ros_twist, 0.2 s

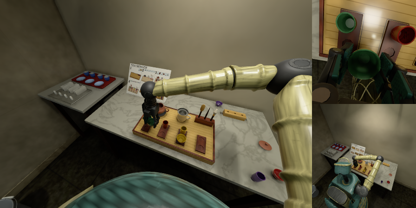R 491 209 142, 0 -1 -100, -10 -99 1, 51. Base. Camera 127 32 654, 69 28 -67, 38 -93 0

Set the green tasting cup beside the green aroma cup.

twist: {linear: {x: 0.004, y: 0.147, z: -0.115}, angular: {x: 0.00, y: 0.00, z: 0.00}}
gripper: {position: 0.043}
cmd_vel: {linear: {x: 0.000, y: 0.000}, angular: {z: 0.00}}
